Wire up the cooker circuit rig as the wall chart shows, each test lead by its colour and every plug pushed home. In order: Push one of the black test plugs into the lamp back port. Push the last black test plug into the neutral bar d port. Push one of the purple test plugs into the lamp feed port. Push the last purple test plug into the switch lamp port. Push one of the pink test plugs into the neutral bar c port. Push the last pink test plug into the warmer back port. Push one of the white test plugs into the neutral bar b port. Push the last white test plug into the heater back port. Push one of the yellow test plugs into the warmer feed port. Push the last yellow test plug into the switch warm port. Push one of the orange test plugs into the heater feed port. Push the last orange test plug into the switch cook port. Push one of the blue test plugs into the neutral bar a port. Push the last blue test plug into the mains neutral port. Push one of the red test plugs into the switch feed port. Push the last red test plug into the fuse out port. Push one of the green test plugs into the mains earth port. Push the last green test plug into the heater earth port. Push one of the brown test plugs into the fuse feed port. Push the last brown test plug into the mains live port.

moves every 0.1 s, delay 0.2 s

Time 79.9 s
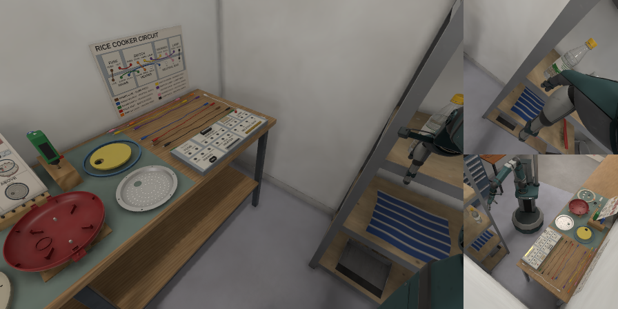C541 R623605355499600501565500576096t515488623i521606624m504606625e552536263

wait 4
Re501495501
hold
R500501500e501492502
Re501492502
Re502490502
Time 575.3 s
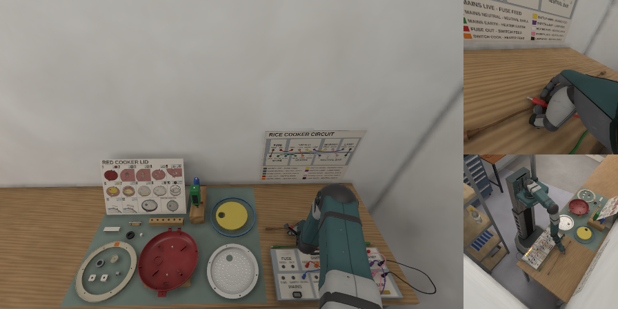C541 R577751391468587538577500564012t517528606i517566608m506544574e570620337

Ri501495500
Rt501502501i501495500
Ri501495500
Rt500498500i500495500
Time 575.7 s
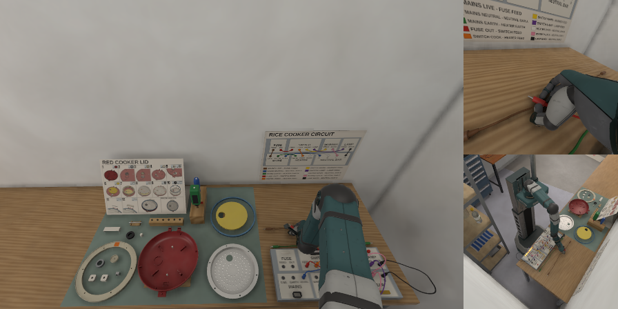C541 R577751391468587538577500564005t517532606i518561608m506544574e570620337

Rt499497500i500495500
Rt500500499i500499499
Rt500503499i500499498m500500498
Rm500500497
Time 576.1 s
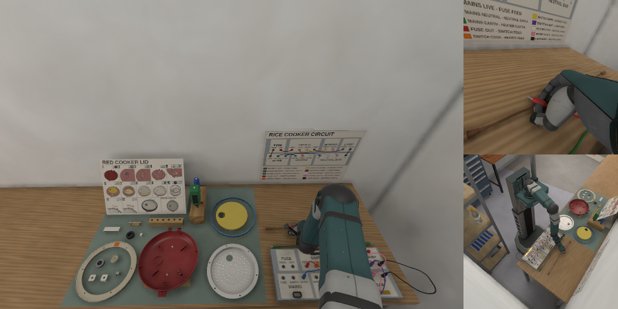C541 R577751391468587538577500564005t517530607i519556608m506544574e570620337

Ri500498499
Rm500500497
Rm500500497
hold
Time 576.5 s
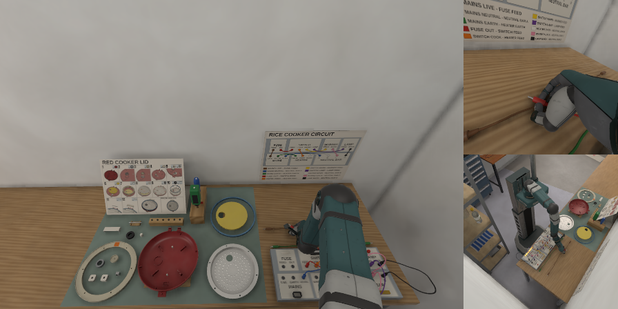C541 R577751391468587538577500564002t518533606i519557607m506544571e570620337

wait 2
R500500500501501501500
R500501500503503502500
R500501500505505504500
R500501499508507506500
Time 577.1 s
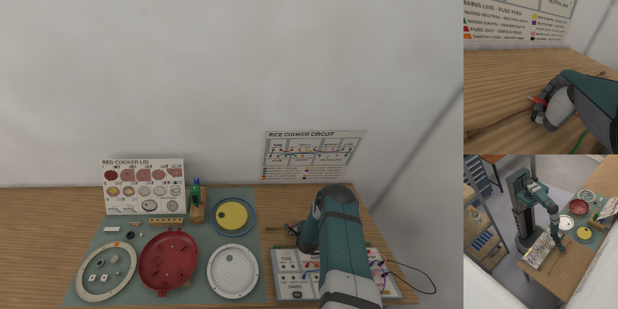C541 R577751391468586540577500563002t518533606i519556608m506544569e570621337

R500501499509508507500
R500501499509507507500
R500501500508506505500
R500501500507504504500
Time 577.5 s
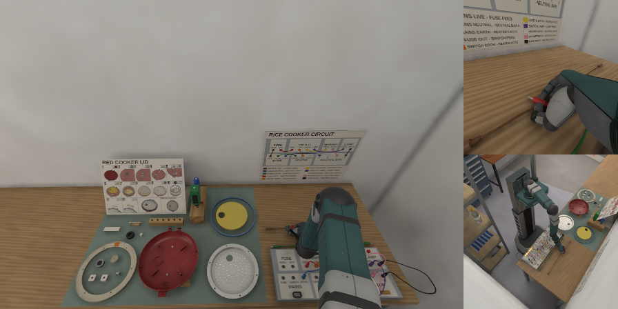C541 R577751391465578552583500556002t518533606i519557608m506544569e570625337

hold
R500501500502501501500
hold
hold
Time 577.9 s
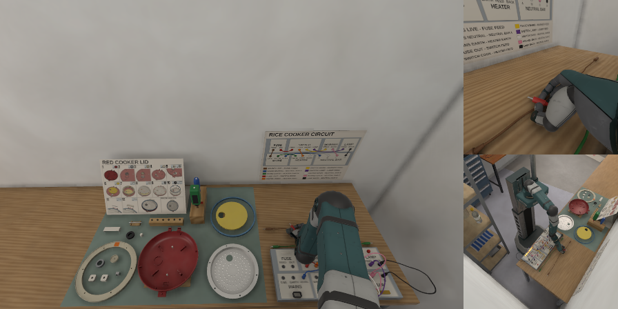C541 R577751392465572559586500551002t518533606i519557608m506544569e570628337

hold
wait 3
Rt501503499i501496499
Rt501510496i502490495
Rt502517491i503484490m500500498
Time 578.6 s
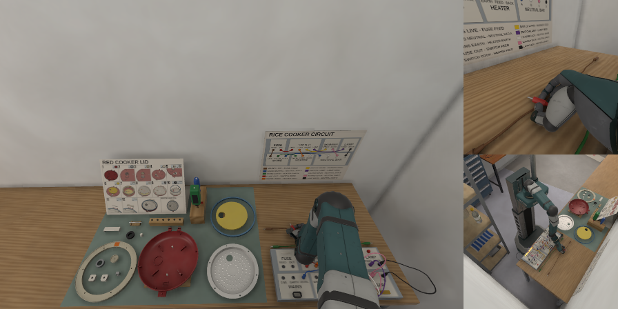C541 R577751392465572560586500551002t518533606i519556608m506544569e570628337

Rt502521488i504481487m501500497
hold
Rm500500497
Rt503521488i504481487m500500497
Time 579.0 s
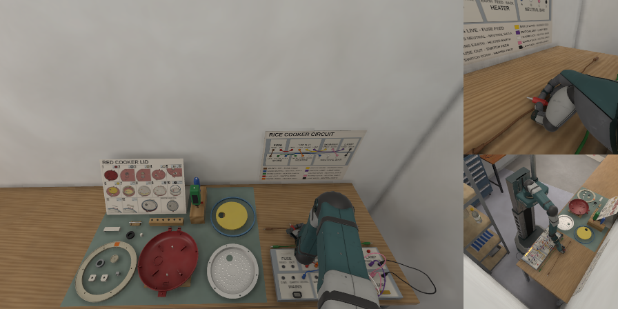C541 R577751392465572560586500551000t518535606i519555607m507544566e570628337

hold
hold
hold
hold
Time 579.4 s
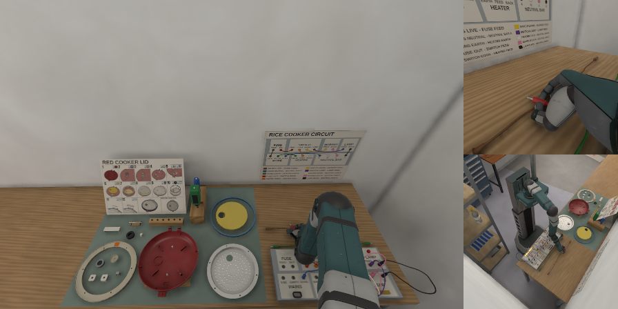C541 R577751392465572560586500551000t518535606i519555608m506544564e570628337

R500499500
R500491499499499499500m500501499
R499481497499498497500
R498473494499494492500
R497470490498491487500
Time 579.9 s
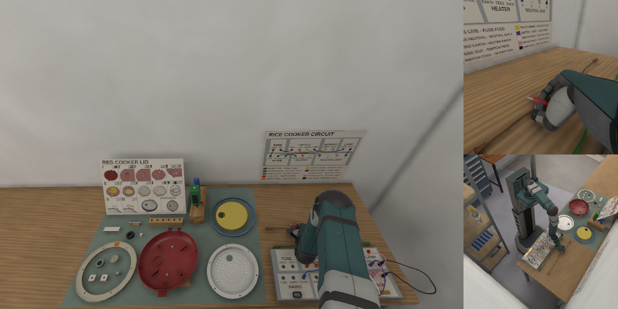C541 R577747391465573559585499552000t518535606i519555608m506545563e570624337

R496468488497489485500
R496468487496489485500
R495469487496489485500
R495469487497489485500
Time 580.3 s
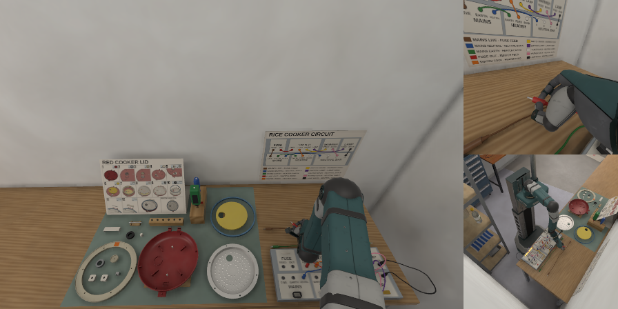C541 R576735386473582551575485564000t518535606i519555608m506545563e570610336

R495469487497489485500
R495469487497489485500
R495469487497489485500
R495470487497489485500
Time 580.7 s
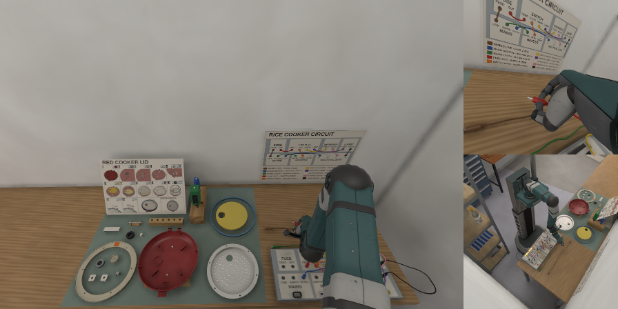C541 R575722380485589544560473576000t518535606i519555608m506545563e569596333

R495470487496489485500
R495471487496489485500
R495476487497489485500
R495481487497489485500
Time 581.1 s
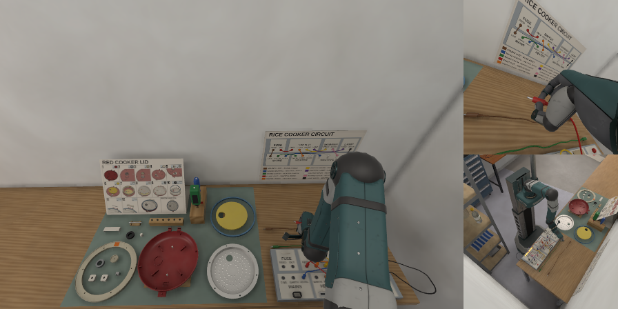C541 R574709374499593538540466585000t518535606i519555608m506545563e566582329

R495488487497489485500
R495494487497489485500
R496500487497490485500
R496503487497490485500
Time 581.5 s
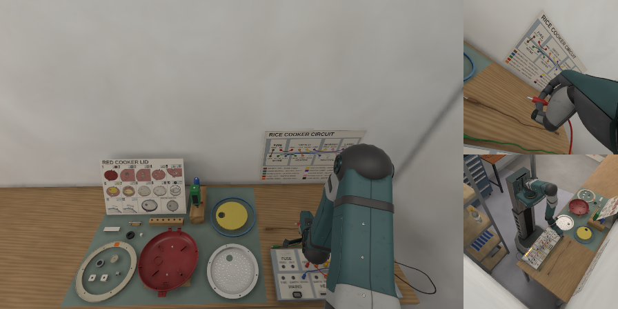C541 R572704368514593535518463591000t518535606i519555608m506545563e564577326

R496506486497489485500
R496507486497489484500
R496507486497489485500
R496507486498490485500
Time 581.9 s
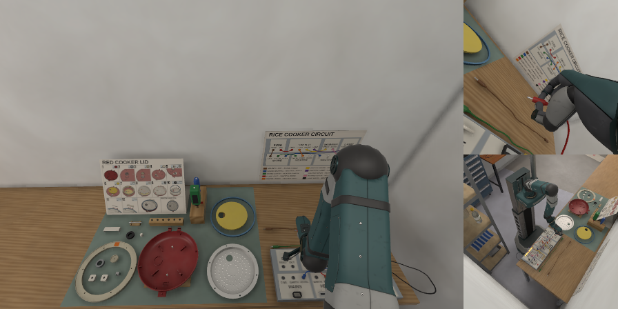C541 R571705362529589534495466594000t518535606i519555608m506545563e564579328

R496507486498490485500
R496508486497489484500
R496508486497489484500
R496508486498490484500
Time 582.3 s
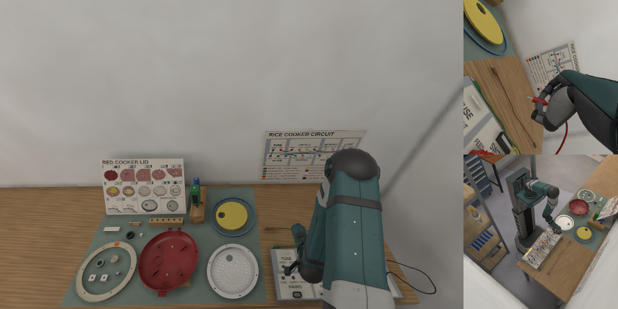C541 R570708357543582536474473593000t518535606i519555608m506545563e563584330

R496507486498490485500
R497507485498490484500
R497508485498490484500
R497509486498490484500
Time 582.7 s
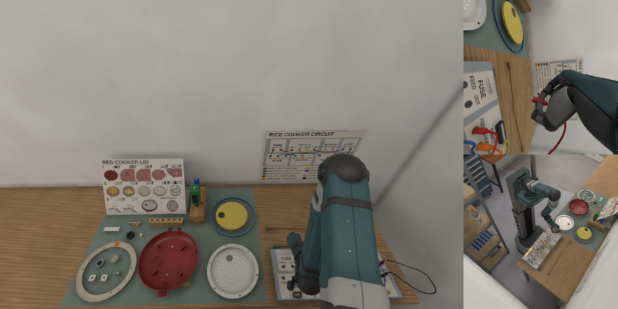C541 R569711351555572541455484588000t518535606i519555608m506545563e561591334

R497515487498490485500
R497523488499492486500
R498530492499495491500
R499533496499498496500
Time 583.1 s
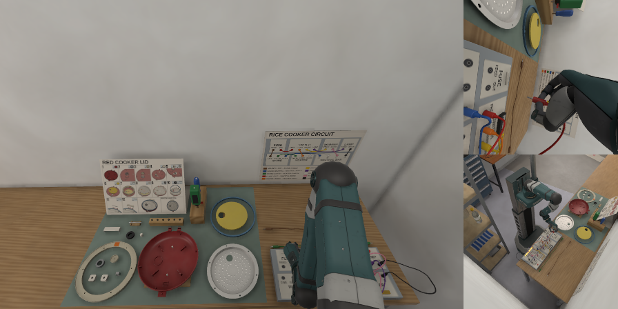C541 R568717346564560548442497581000t518535606i519555608m506545563e561603337

R500528499
R500520499500500500500
R500510500
hold
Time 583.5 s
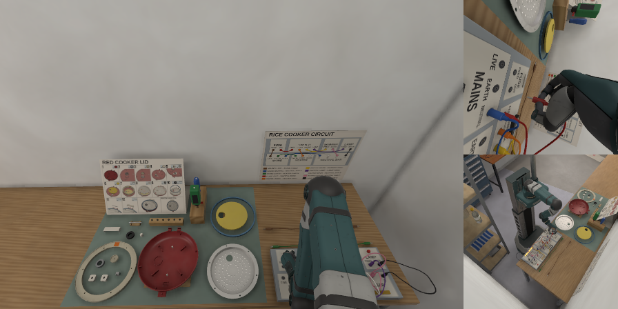C541 R568728344565558549440500580000t518535606i519555608m506545563e561616339

hold
hold
hold
R499509502501499499500
R498518504502498498500
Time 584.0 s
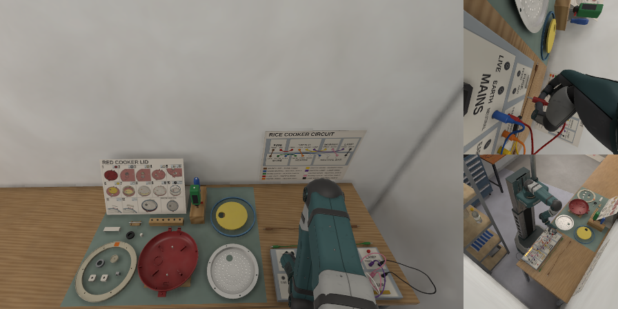C541 R568729345565558549440500580000t518535606i519555608m506545563e561617339

R498519503502498498500
R499513502
R499508501500499499500
R500505500
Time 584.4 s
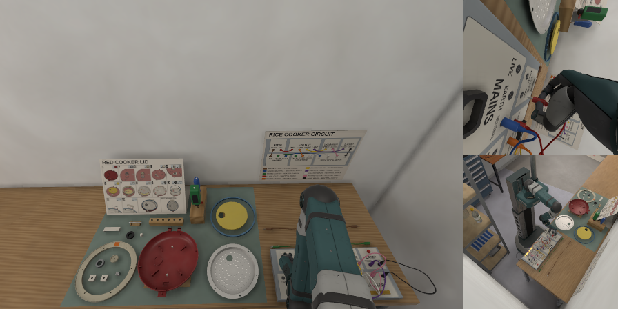C541 R568735346565555552438500579000t518535606i519555608m506545563e560625339

R500503499
R500502499
R499501498
hold
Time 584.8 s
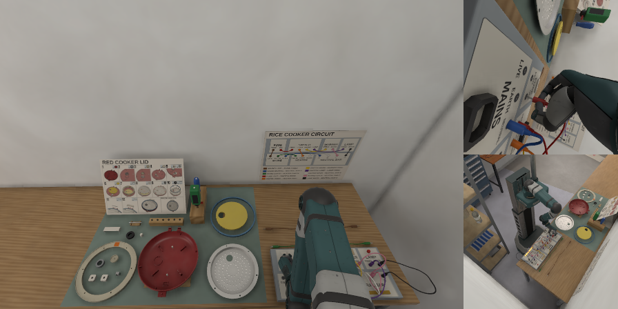C541 R567737346565555552438500578000t518535606i519555608m506545563e560626339

R499500498
R500500498
R500501497
hold
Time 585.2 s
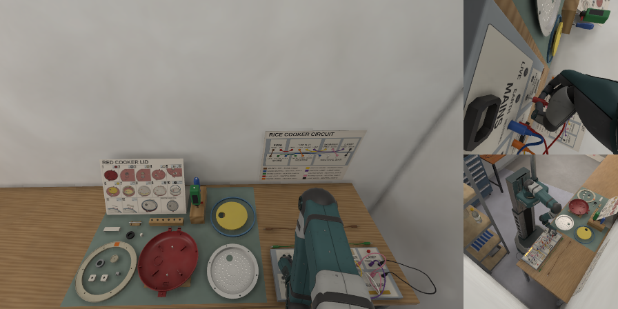C541 R567737345565555552438500578000t518535606i519555608m506545563e560627339

R500501499
R500502500
R500502501
R500503501
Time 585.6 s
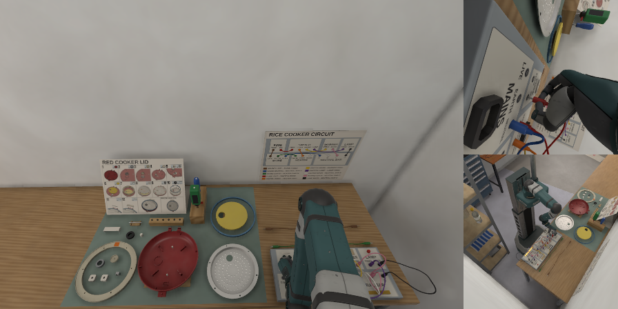C541 R567737345565555552438500578000t518535606i519555608m506545563e560628339

R500502501
hold
hold
hold
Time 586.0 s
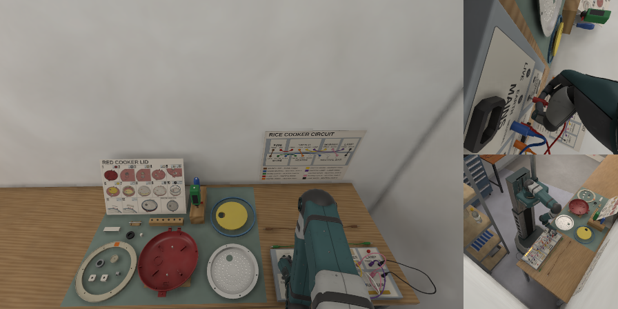C541 R567738345565555552438500578000t517535606i519555608m506545563e559628339

hold
R501502500496503505500
R501503499493505509500
R501505498495505508500
R500507497
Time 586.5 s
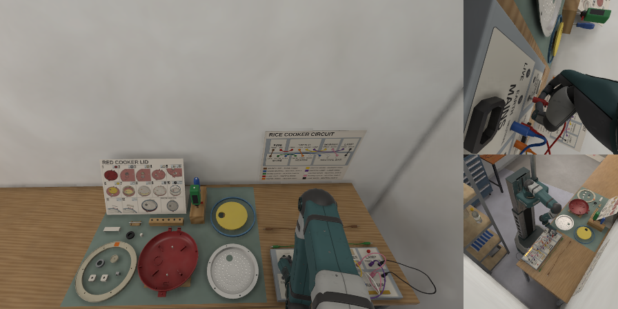C541 R567739345564560548440500580000t517535606i519555608m506545563e560625339

R500508497
R500509498
R500509498
R499507498
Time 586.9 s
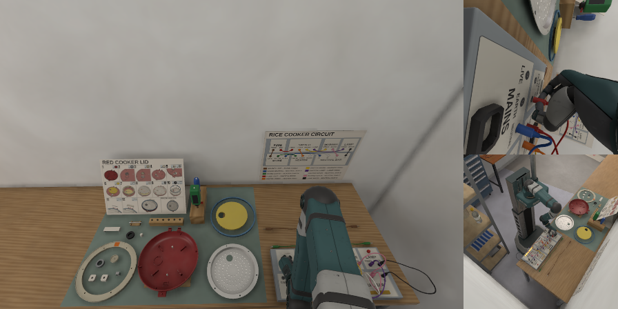C541 R567741345562564545442499582000t517536606i519555608m506545563e561626339

R499506498
R500504499
R500502499
R500501499499499499500
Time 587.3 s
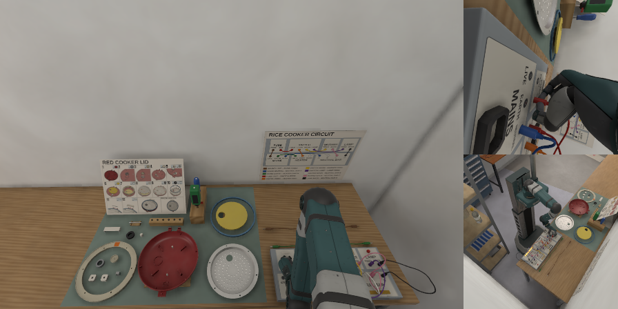C541 R567742345562564545442499582000t516536606i519556609m506545563e560626339

R500500499
R500499499
hold
hold
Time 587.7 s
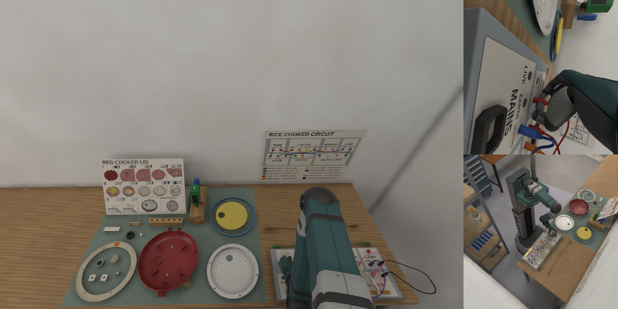C541 R567741345562564545442500581000t517536606i519555609m506545563e560625339

Rt502516491i503484490
R500499499t500506497i501494497
Rt500499500i500501500
Rt500496501i499503500
Rt500495501i499504499
R499499499t500492498i499511498m500499505
R494495495500498500500t500494500m500499506
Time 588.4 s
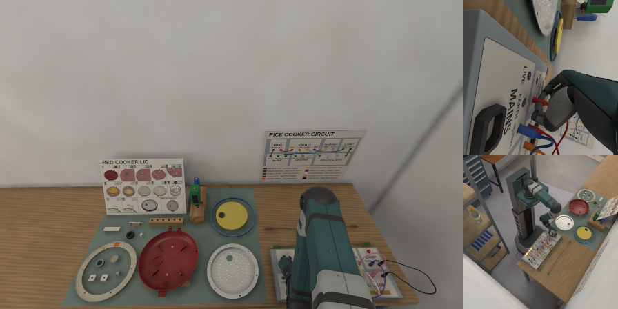C541 R567741344562564545442500581004t517533607i518558609m506545563e560625339

R488490492500497500500t500498500i499505500m500500506
R488479494500496500500m500500506
R491468500m500500505
R497461507i500499500m500499504
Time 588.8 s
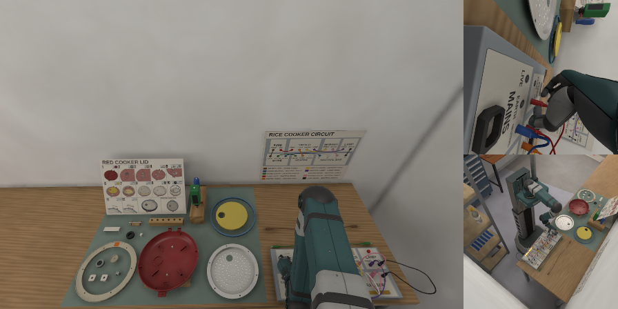C541 R564738342561564546439500580014t517527607i517567608m506544569e557622340

R501458511
R502456514500501501500
R502456515499502502500m500500501
R501461516498504507500
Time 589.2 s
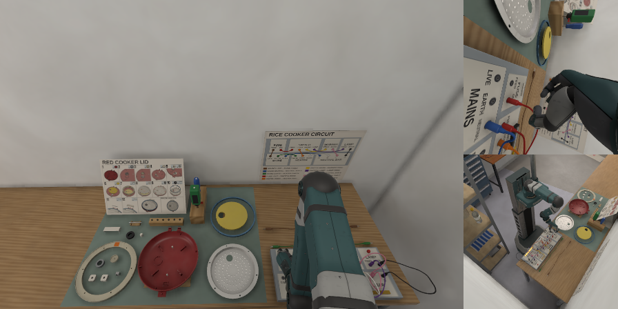C541 R563721345560565547438500579012t517528607i517566608m506543573e556602338

R500469516496507511500
R498482515495509514500
R497494513495510515500
R497501511495511515500
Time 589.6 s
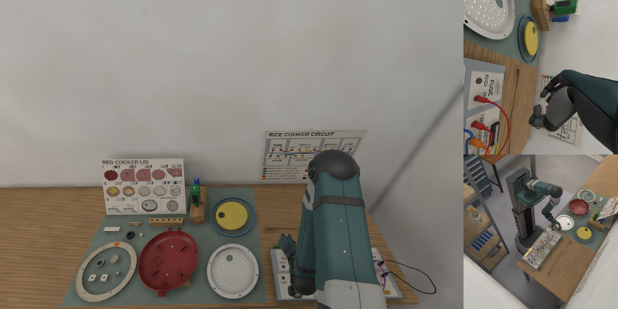C541 R563707352555573541444496583012t517528607i517566608m507543574e555580329

R497502511495511515500
R496501510495511514500
R496501511495511514500
R496503510494512514500
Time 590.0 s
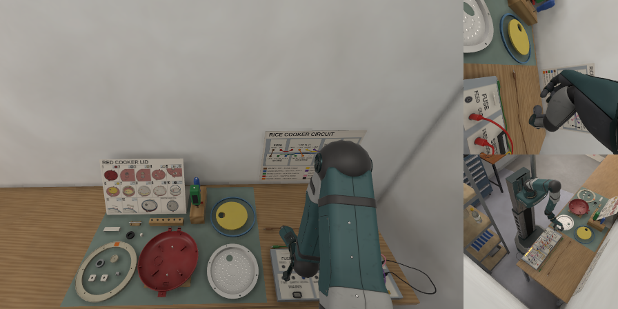C541 R561707356543586527459492591012t517528607i517566608m507543574e555574326

R497505511494512514500
R497512511494513513500
R497521512495513513500
R497535512495512511500
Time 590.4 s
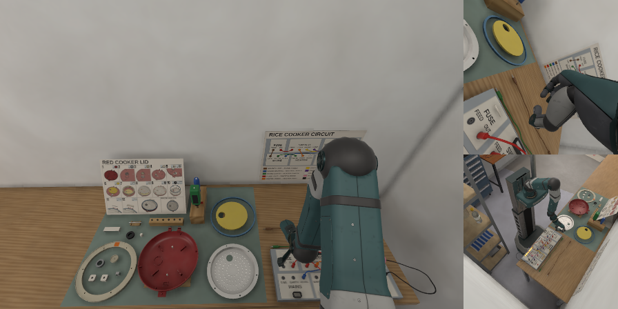C541 R559709360528595514477493597012t517528607i517566608m507543574e554573325

R498546512496510509500
R498549511496509508500
R499545509497507506500
R499533505498505504500
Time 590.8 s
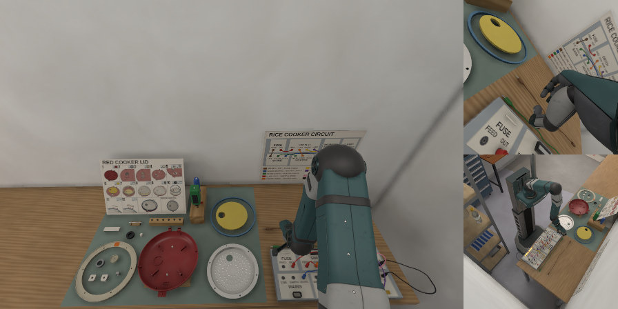C541 R558725364514599503494498600012t517528607i517566608m507543574e555587333

R500520503500503502500
R500509502500502501500
hold
R500500500500500500500
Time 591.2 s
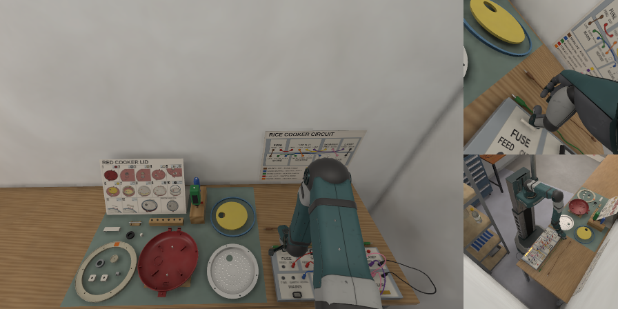C541 R557738367509600500501500600012t517528607i517566608m507543574e556597336

hold
hold
R498497509503502502500t499490500i499511499
R496493520505504504500t498484509i498521513
R495492528507506505500t499477516i498531517
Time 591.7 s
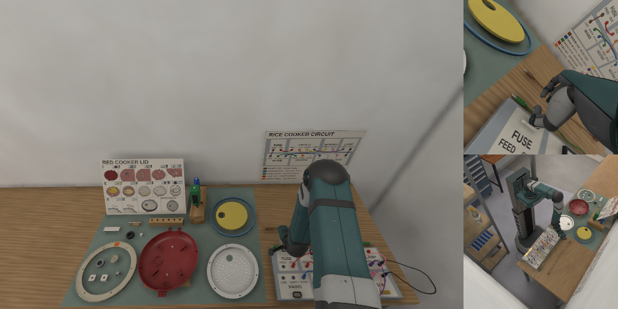C541 R557738368508600501502499600015t517526607i517568608m506543574e556597337

R495495529507506506500t499470515i499527513
R497507519505504504500t500476508
R498519507t500485501i501507499
R499523500t500494499
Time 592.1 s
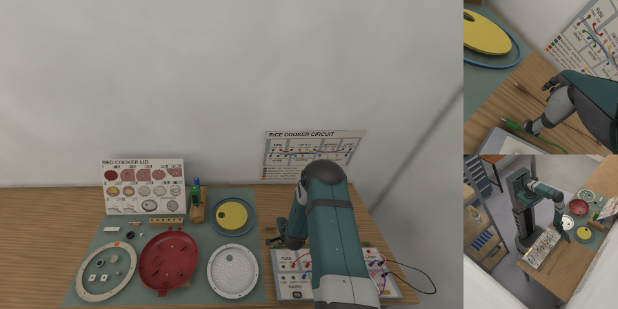C541 R555737379501600509510491599065t516493624i515603625m506543574e554599337

R500520501
R500513507
R500508513
R499504519
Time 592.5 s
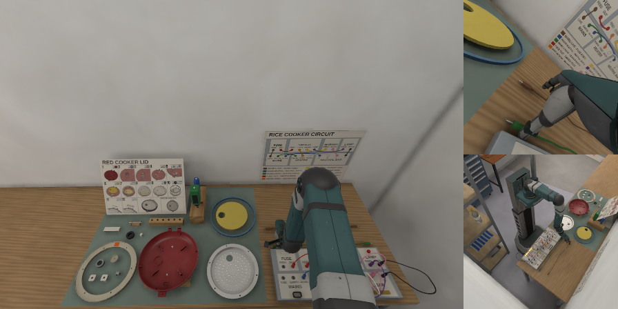C541 R555745380501600510510490599072t516488623i516606624m506543574e554607339

R499501523
R500499524500499500500
R500496522
R500486513
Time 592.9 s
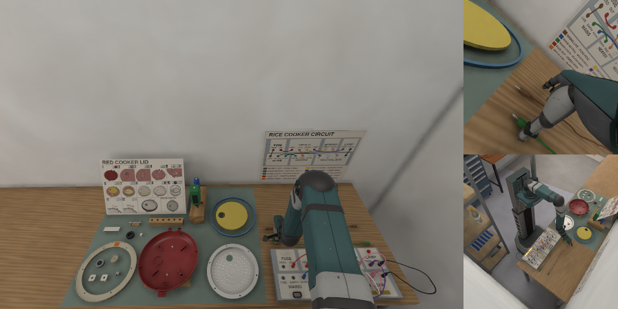C541 R555746389501600510510490599072t516487623i516606624m506543574e554609339

R500476501t499511502i499495502
R501481490499498498500t499517500i499489501
R503492484497497497500t500516498i500489501
R504498479494495496500t500511493i500487496
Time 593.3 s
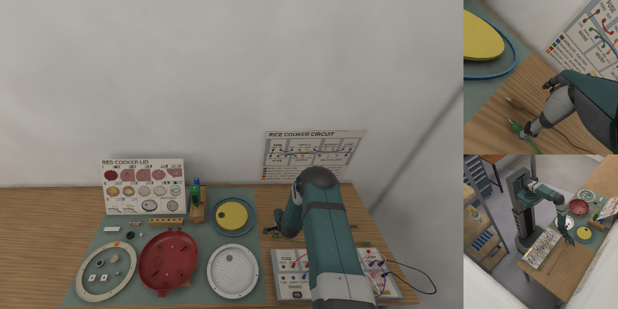C541 R555739391502600509508491599060t515497624i515600625m506543574e553603338

R504498476493494495500t500511486i500488489
R504498480495495496500t501510486i501486483
R503499487497497498500t501512489i501489486
R501500494498499499500t501512495i501490493
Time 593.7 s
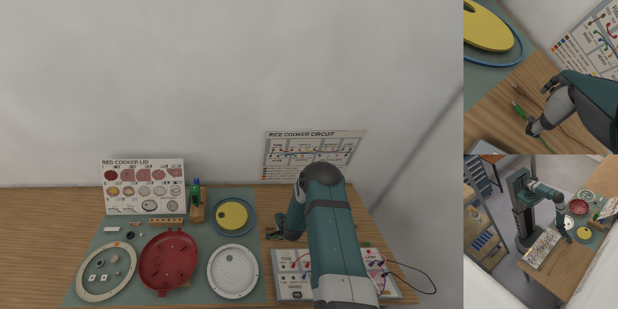C541 R556738382508600502501498600034t516513612i515581615m506543574e554599337

Rt500508498i501490499
Ri501495500
R500500500t501500500i501495500
Rt500499500i500497500
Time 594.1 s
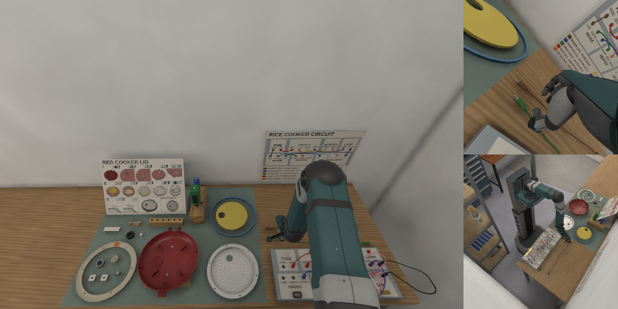C541 R557738380508600500500500600018t516524607i517569608m506543574e555598337

Rt500501500i500497500
Rt500503500
hold
R500501500t501503498i501496498m500500499
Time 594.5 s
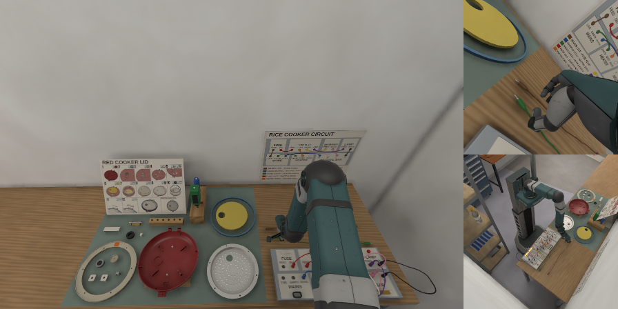C541 R557738380508600500500500600016t517524607i517567608m506543574e555598337

R499504500500503502500t500501499i500498499m499500500
R497508499500506505500t500503499i500496499m500500498
R496514499501510508500t500501501i499502501m500500501
R495518499501512509500
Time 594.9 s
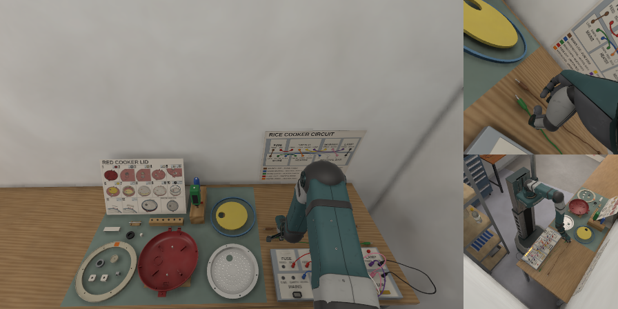C541 R556740380505600500504500600011t517527606i518564607m506543574e554600337

R495520499501510508500
R496520500501507506500i500501500
R498517499500504503500
R500512500
